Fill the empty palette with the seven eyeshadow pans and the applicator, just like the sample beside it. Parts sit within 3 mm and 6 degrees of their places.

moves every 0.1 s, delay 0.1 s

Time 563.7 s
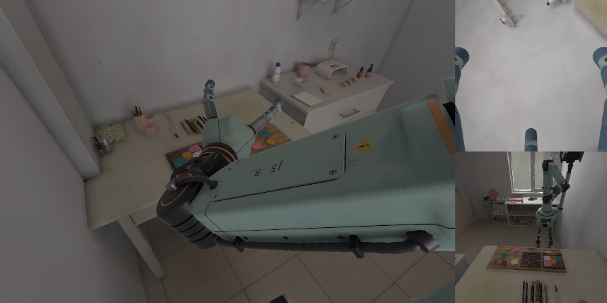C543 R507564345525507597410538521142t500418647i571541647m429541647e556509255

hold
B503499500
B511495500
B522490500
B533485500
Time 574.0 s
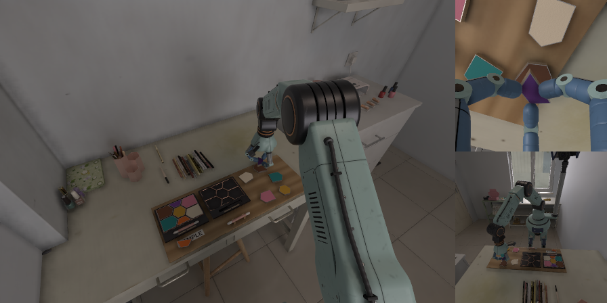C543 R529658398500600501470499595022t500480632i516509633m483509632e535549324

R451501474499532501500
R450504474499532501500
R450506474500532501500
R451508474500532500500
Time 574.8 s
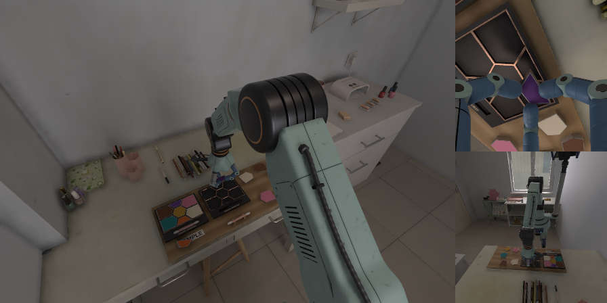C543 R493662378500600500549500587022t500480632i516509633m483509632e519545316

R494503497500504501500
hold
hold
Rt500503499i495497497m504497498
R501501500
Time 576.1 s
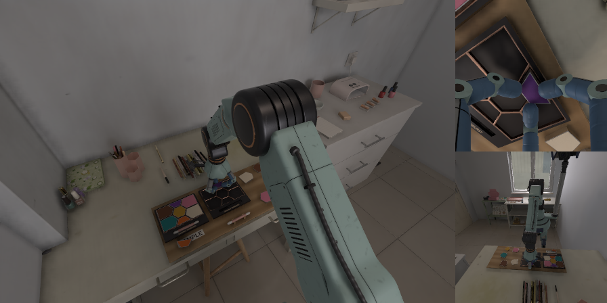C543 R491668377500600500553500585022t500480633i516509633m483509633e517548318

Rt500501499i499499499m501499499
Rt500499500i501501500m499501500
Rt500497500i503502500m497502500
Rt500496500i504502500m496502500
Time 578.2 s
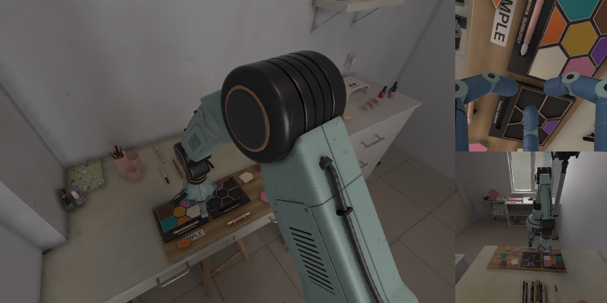C543 R476658342500600500451500587032t500475633i521512633m479512633e513530296

R479508453499459500500
R482508460499465500500
R488507473499476500500
R493505485499487500500
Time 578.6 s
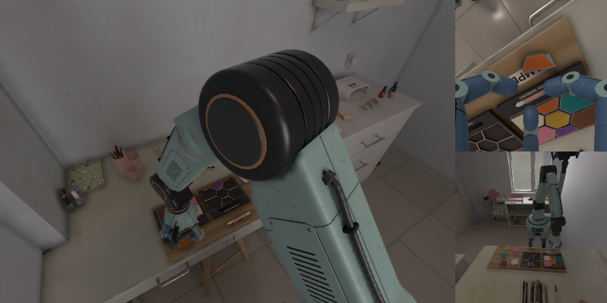C543 R467661323500600500411500546032t500475633i521512633m479512633e508529291

R497502494500495500500
R499501498
hold
hold
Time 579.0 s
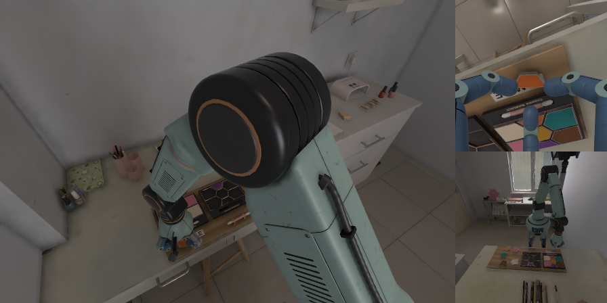C543 R466662321500600501408500539032t500475633i521512633m479512633e508529290

R503508500499497500500
R505515499499495501500
R503517499
R501514499500499500500
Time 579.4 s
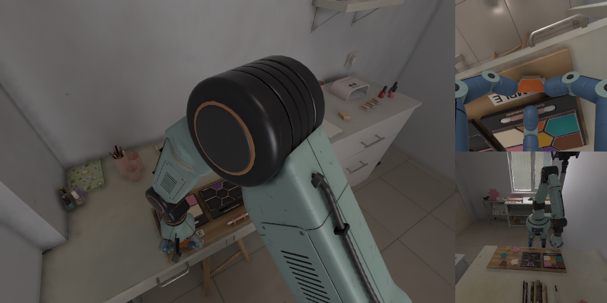C543 R467666320500600499406500535032t500475633i521512633m479512633e506532292

R500510500
R500507500t500505500i496498500m504498500
R500505500
R500503500t500505500i496498500m504498500
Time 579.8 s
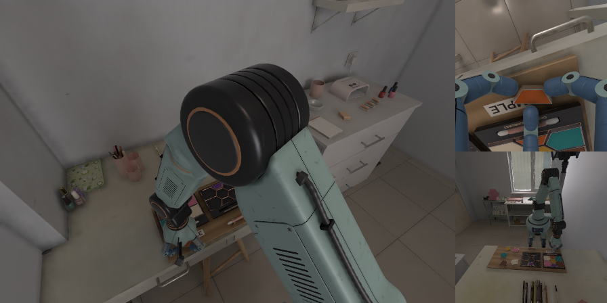C543 R467670320500600499406500535031t500476633i520512633m480511633e504533294

Rt500504500i496497500m504498500
Rt500503500i496497500m504498501
Rt500503500i498499500
R500501500t500499500i500501500m503498501
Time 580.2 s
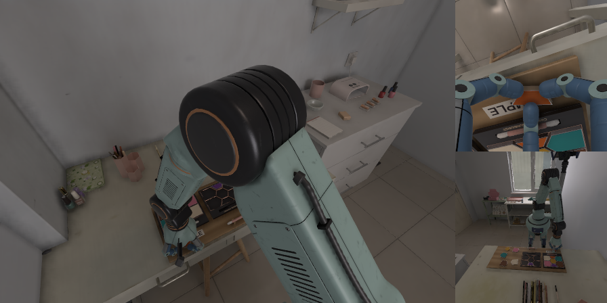C543 R467671320500600500406500535018t500482633i516509633m486508632e504534294

R500500500m503498501
R500496500m503498501
R500491500m504498501
R501486502500504500500m504498500
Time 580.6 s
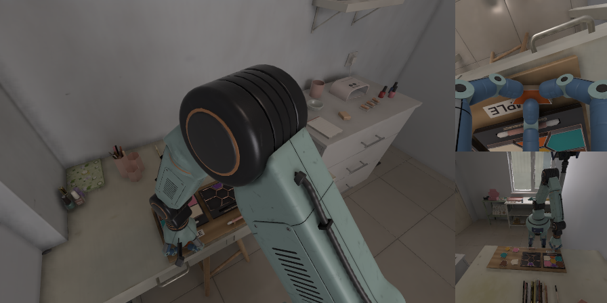C543 R467670320500600500406500535017t500482633i516510633m489506633e505533294

R504483505500509500500m505498500
R508482511500519500500m505497500
R512483516500530500500t500502499i498498499m501499499
R515487521499540500500t500505498i495496497m503498497
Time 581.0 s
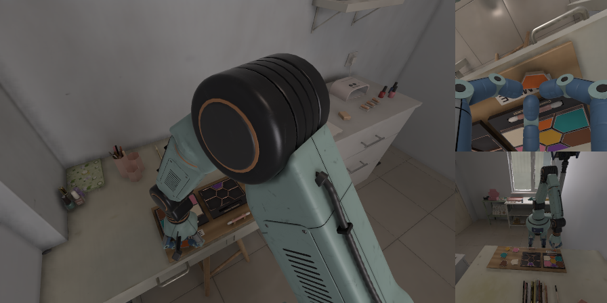C543 R470662324500600500416500554013t500481633i516510633m495503633e510529292

R518492524499545500500t500506500i495497500m502499500
R519496526500548499500
R519499525500548499500t500504501i497498501
R519501525500548500500t500505500i496497500
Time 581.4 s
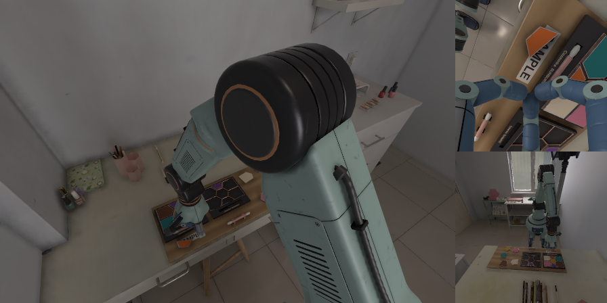C543 R477659334500600499468501595004t500487633i511507633m496502633e514529295

R519501525500548500500t500505500i495497500
R519500525500548500500t500505500i495497500
R518500525500547499500t500506499i494497499
R518501525500547499500t500503498i496498497m503498497
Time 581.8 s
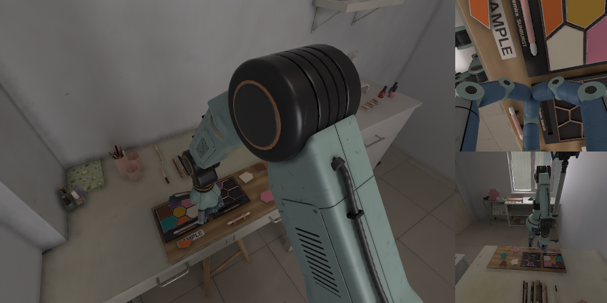C543 R485659345499600499539501592000t500491634i508504634m495503634e517531300

R519503525500547500500t500503497i495498496m504497496
R519505525500548500500t500503497
R518507524500547499500
R516508522501542499500i495498497
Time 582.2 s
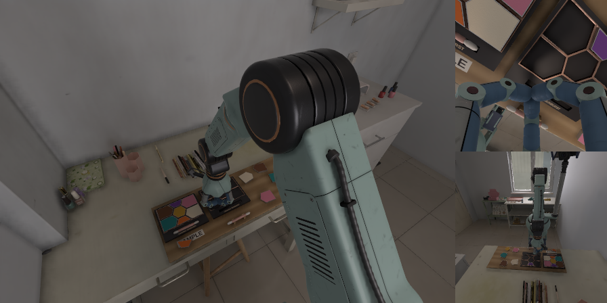C543 R493661356499600499590501544000t500492633i508504634m495504633e520534306

R514508518501535500500i496498497
R509507512500524500500m503497497
R505505507500513500500t500503498
R502503503
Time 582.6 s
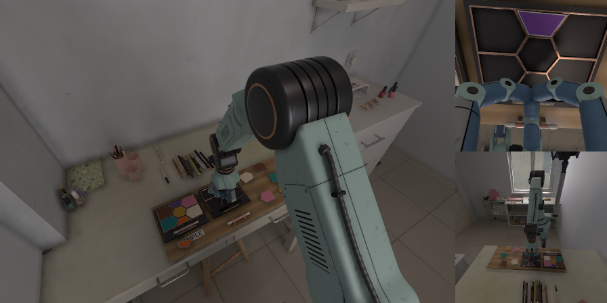C543 R498664363499600499600501500000t500492633i508504634m495504633e521537310

R501501501501501500500
R500500500i497498497
hold
hold
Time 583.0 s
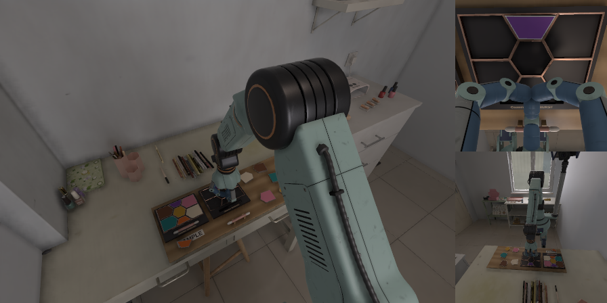C543 R499664363499600500600501497000t500492633i508504633m495504633e521537310

Rm502497497
R500497500500500499500t500499500i499499499m499499499
R500493500t500487507i511506506m487506507
R498488498t500474510i525514510m473514510
R496484495500498500500t500469509i528517510m470517510
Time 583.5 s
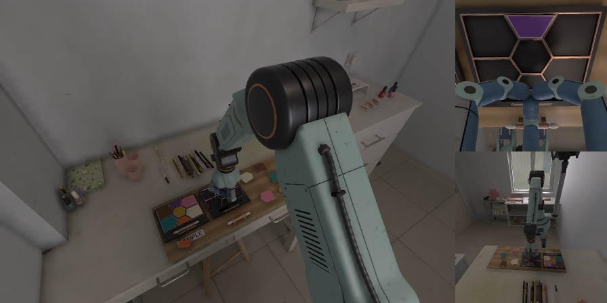C543 R499662363500600500600500497012t500485637i513506636m489506636e521536309

R491485487500494500500
R484490476500489500500i510506502
R478495467500485500500
R474498461499483500500m499501500
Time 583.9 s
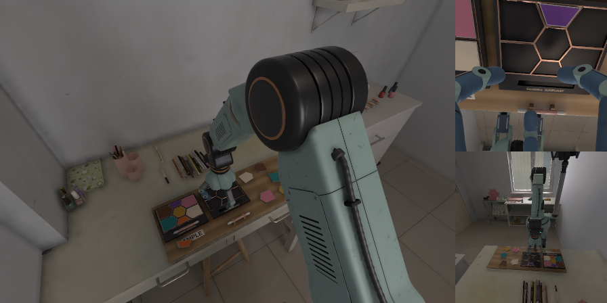C543 R492657354500600500599500512068t500458644i537521644m463521644e520531301

R471501457499481500500i499500500
R470502456500480500500i499500500m501500500
R469504455500480500500
R470506456499480500500
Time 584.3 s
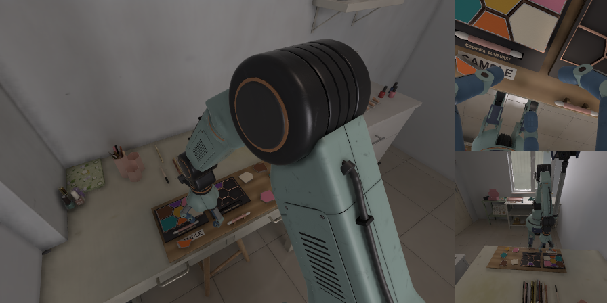C543 R480658335501600501591499541068t500458644i536521644m463521644e515527294

R472508459499481500500
R476508465499484501500
R481507472499488501500
R489506482499493500500
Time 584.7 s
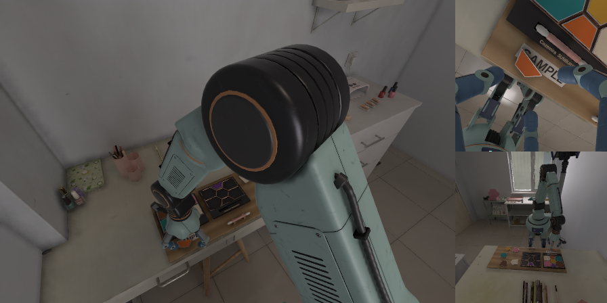C543 R469661319501600500579500562068t500458644i536521644m464521644e510528289

R495504492500497500500
hold
hold
R500500500
hold
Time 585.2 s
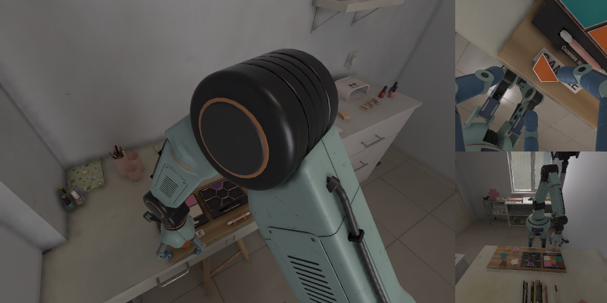C543 R468662317501600500577499564068t500458644i536521644m464521644e508528289

R500503500
R501509501500499500500
R502512501
R501513500
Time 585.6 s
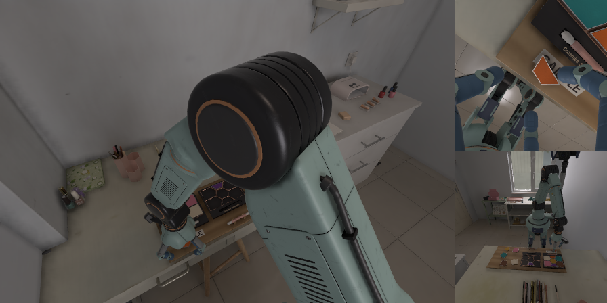C543 R468665317501600500576499565068t500458644i536521644m464521644e507530290

R500510500
R500507500
R500505500
R500503500
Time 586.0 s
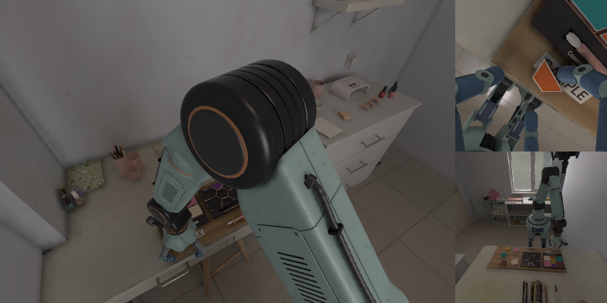C543 R468668317501600500576499565068t500458644i536521644m464521644e505531292

R500501499
R501500497
R501500495
R501500494
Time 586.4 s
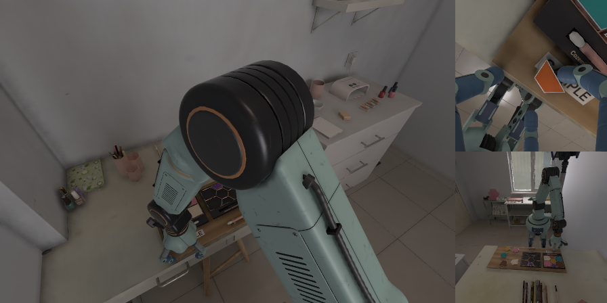C543 R468669316501600500576499565068t500458644i536521644m464521644e505532291

R501500494
R501500494
Rt500507495i490494488m510494488
R500499501t500512490
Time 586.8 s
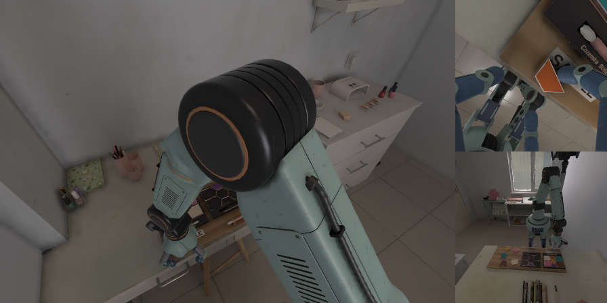C543 R469669314501600500576499565062t500459643i533519642m466519642e505531291

R499498504t500512490i491495491m509495491
R498498506t500508493i498499496m502499497
R498498507i496498499m504498499
R499498506t500502499m503498500
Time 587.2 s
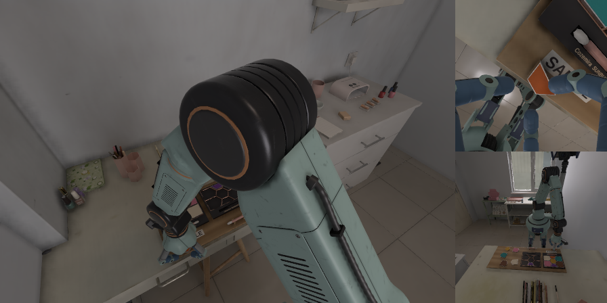C543 R468668316501600500576500565041t500472633i525514632m475515633e505531291

R499497506t500495504i496498499m504498499
R498497505t500495502i499500500m501499500
R498498504t500502499
R499499503
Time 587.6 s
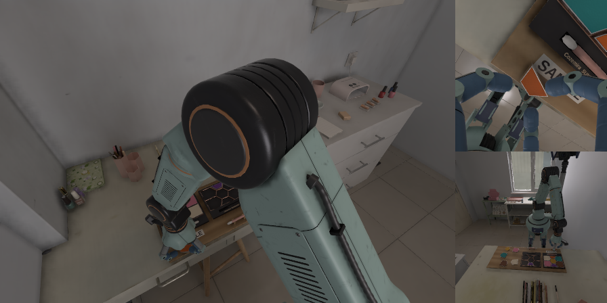C543 R467667318501600500576500565039t500469634i522513632m478513632e506531291

hold
hold
hold
R500500499500504500500
R499501498500508500500
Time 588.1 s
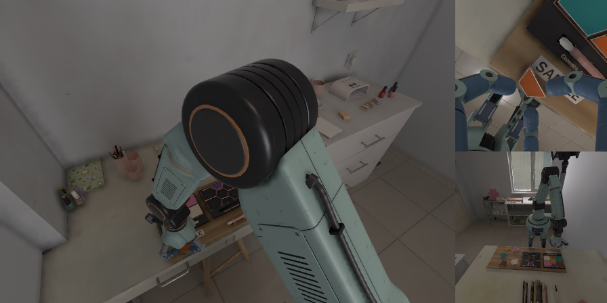C543 R467667318501600500576499565036t500474633i522513632m477513632e506531292

R499504498500506500500
R500508499
R500509500
R500507500t500505500i496497500m504498500
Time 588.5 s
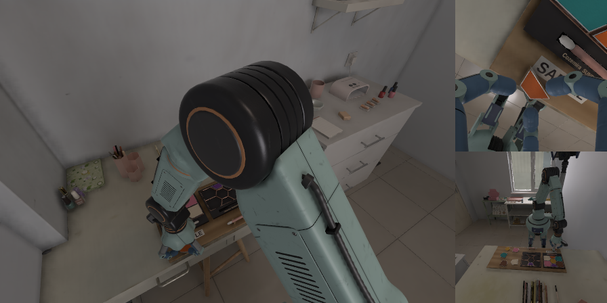C543 R467669318501600500581499559036t500474633i522513632m477513632e504533292

R500505500
R500503500m504498500
Rt500503500i496498500m504498500
Rt500503500i496498500m504498500
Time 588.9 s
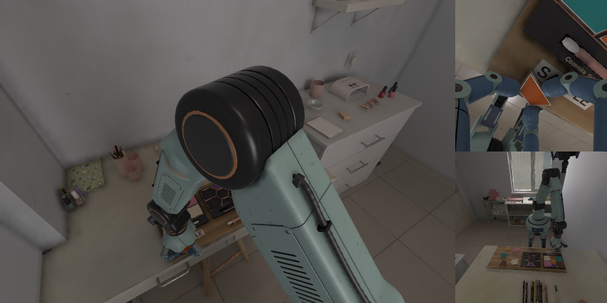C543 R467671318501600500581499559027t500478633i519511632m481511632e503534293

Rt500503500i496498500m504498500
Rt500499500i499500500m501500500
Rt500501498i497498498m503498498
R500496500t500503498i495497497m505497497
R501491500t500503498i496498497
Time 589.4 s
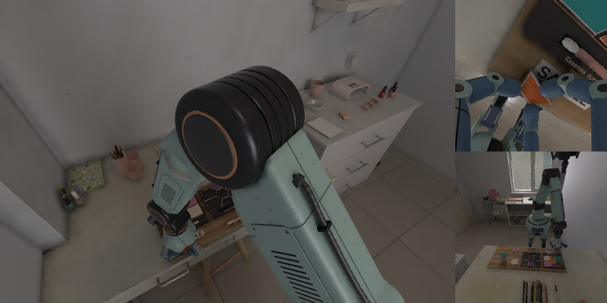C543 R467671318501600500581499559022t500480632i516509632m484509632e504533293

R502486501500496500500t500503499i496498498
R503483504500491500500
R506481509499481500500
R509482514499470500500
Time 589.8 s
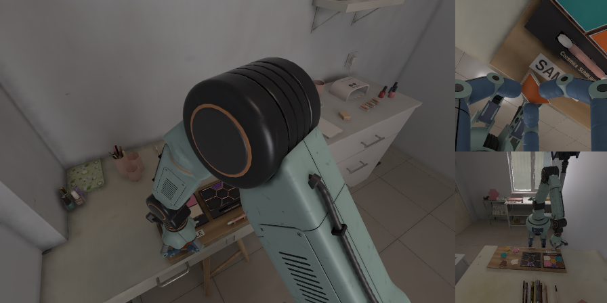C543 R468664319501600500575500566022t500480632i516509632m484509632e508529291

R512486518500461500500
R514491520500456500500
R515495522500452500500
R515499522500451500500
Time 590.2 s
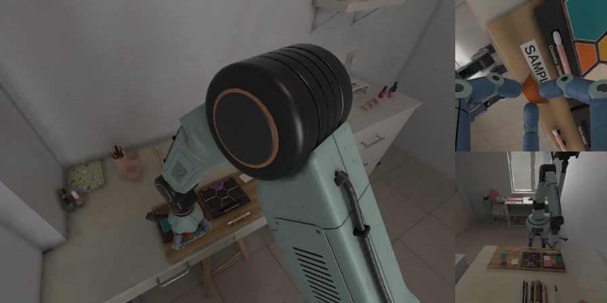C543 R474659327500600499524501597022t500480633i516509632m484509632e513527292

R515500521500451500500
R515500521501451500500
R515500522501451500500
R515500521500452499500
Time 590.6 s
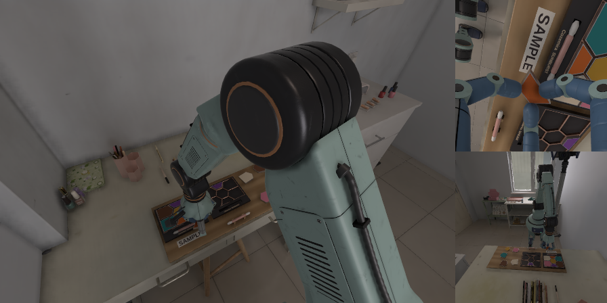C543 R480659336500600500454500589022t500480633i516509632m484509632e516529296

R515500521500451499500
R515500521500451500500
R515501521500451500500
R515501522501452500500
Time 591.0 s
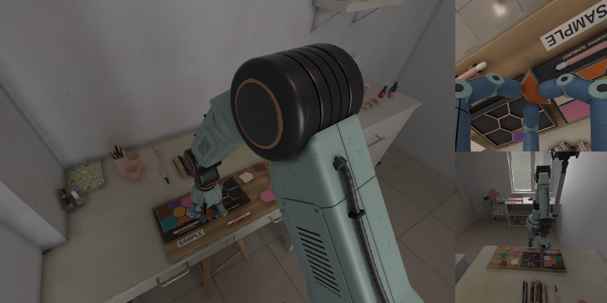C543 R486659344500600499410501543022t500480633i516509632m484509632e517530299

R515501521501452500500
R515502521500451500500
R515505521500451499500
R514507521501454499500
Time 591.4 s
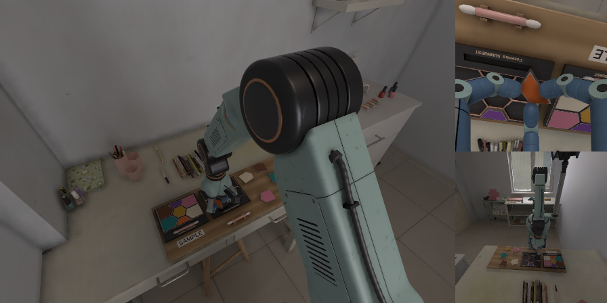C543 R493660355500600499407500464022t500480633i516509632m484509632e520533304

R513508519501458500500
R511508515500464500500
R507507510500475500500
R504505506500487500500
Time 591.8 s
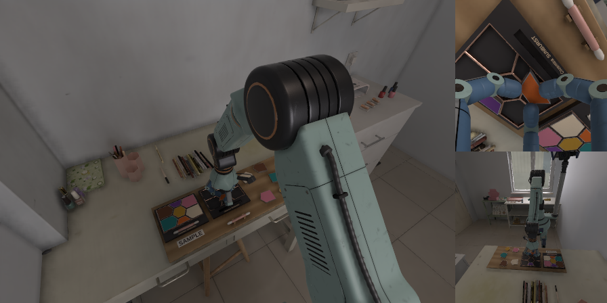C543 R498663362500600499439500421022t500480633i516509632m484509632e521536308

R502502503501494500500
hold
hold
hold
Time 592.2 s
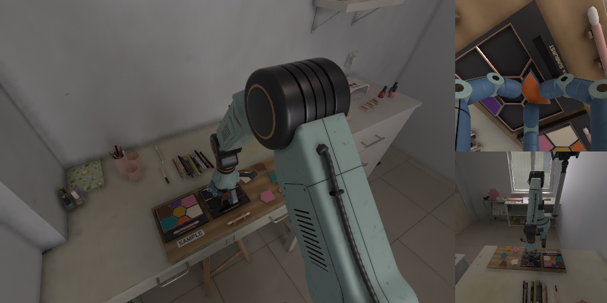C543 R499664363500600500449500414022t500480633i516509632m484509632e521537310

hold
R500505499
R500509498
R500510498
R500508499
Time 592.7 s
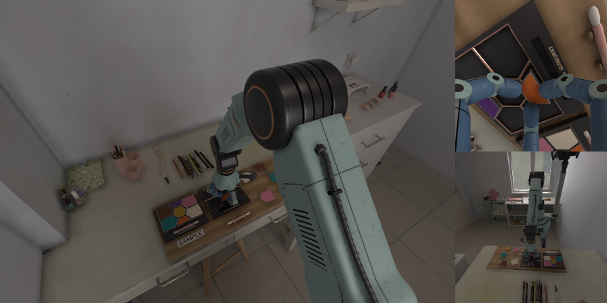C543 R499667363500600500449500414022t500480633i516509632m484509632e520538311

R500506500
R500504500
R500503500
R500503500i497498498m503498498
